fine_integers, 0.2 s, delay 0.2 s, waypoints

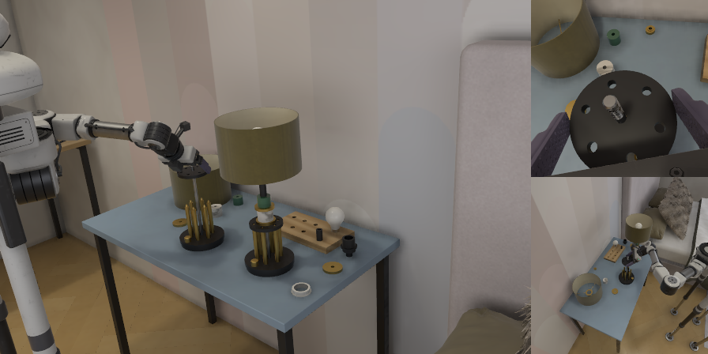R 752 71 259, 66 27 -71, 39 -92 1, 99. Base. Camera -189 -1216 802, 65 67 -35, 69 -72 -8
75194,7089,25876,-27193,-5516,-11317,9948,0,0,0

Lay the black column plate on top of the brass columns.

75209,7014,17939,-27185,-5403,-11290,8950,30,-7,-1
